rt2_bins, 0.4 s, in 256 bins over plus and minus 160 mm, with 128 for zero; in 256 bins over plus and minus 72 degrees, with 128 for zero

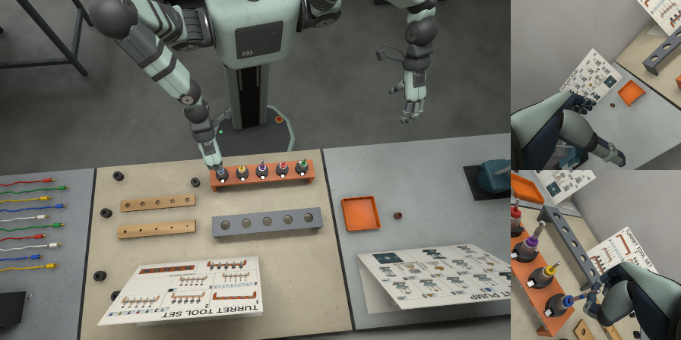R 431 -206 208, 4 0 -100, 100 7 4, 0, tips 14 29 91, 16 45 92, 5 37 57, -9 35 51. L 430 345 354, 0 0 -100, -100 0 0, 81, tips 13 10 103, 18 -89 104, 3 -89 105, -11 -90 102. Base. Camera 785 -162 1087, -33 7 -94, 23 97 0

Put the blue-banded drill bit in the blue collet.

0 128 128 119 128 128 128 255 128 128 128 128 128 128 128 128 128 128 128 128 128 128 128 128 128 128 0 128 128 128 128 128 128 128 128 128 128 128 128 128 128 128
